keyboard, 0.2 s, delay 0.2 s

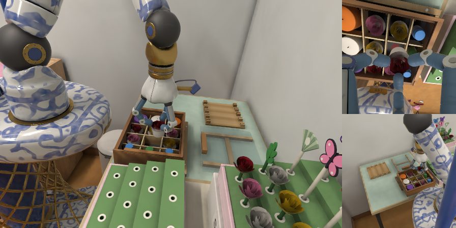R -9 340 453, 1 100 -1, -42 0 -91, 32, tips 0 -24 132, 21 11 133, -21 11 132. Base. Camera 1247, 4 55 83, 100 -8 0

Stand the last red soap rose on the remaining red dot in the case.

> x15
